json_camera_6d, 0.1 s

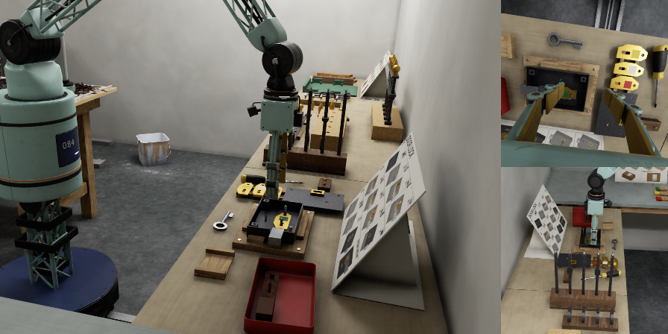R 71 45 1289, -3 94 35, 23 -33 91, 103. Base. Camera 1362, 4 -93 -35
{"arm": {"position": [0.071, 0.045, 1.289], "rotation": [-0.972, -0.109, 0.208, 0.232, -0.330, 0.915], "gripper": 0.103}, "base": [0.000, 0.000, 0.000]}

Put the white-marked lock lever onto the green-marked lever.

{"arm": {"position": [0.057, 0.024, 1.341], "rotation": [-0.972, -0.119, 0.203, 0.232, -0.337, 0.912], "gripper": 0.103}, "base": [0.000, 0.000, 0.000]}
